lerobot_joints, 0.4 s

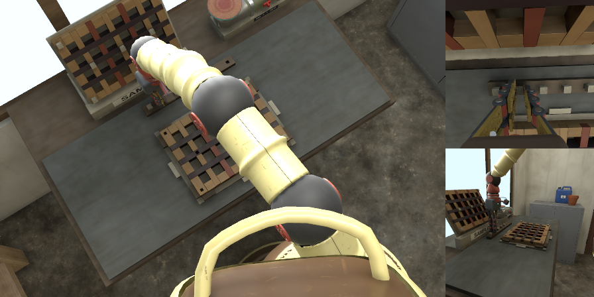R joints -28 52 29 57 0 41 4, 662 340 58, 0 0 -100, 42 -91 0, 14. Torso joints 410. Camera 73 235 1479, 28 -3 -96, -15 -99 -1
{"j1.pos": -28.3, "j2.pos": 52.1, "j3.pos": 29.0, "j4.pos": 57.2, "j5.pos": 0.1, "j6.pos": 41.4, "j7.pos": 3.7, "grip.pos": 10, "t1.pos": 409.7}

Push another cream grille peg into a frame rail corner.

{"j1.pos": -28.3, "j2.pos": 51.2, "j3.pos": 28.9, "j4.pos": 57.7, "j5.pos": 0.1, "j6.pos": 41.8, "j7.pos": 3.7, "grip.pos": 0, "t1.pos": 409.7}
